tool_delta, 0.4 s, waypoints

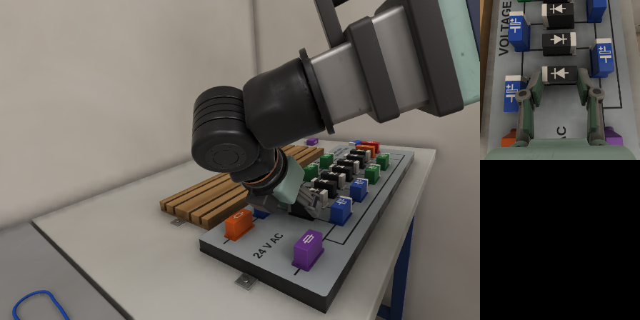R 81 213 407, 45 70 55, 77 0 -63, 45. Base. Camera 256, -3 30 95, 100 9 0

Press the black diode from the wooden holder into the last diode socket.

R502500499499500499515 B500500500
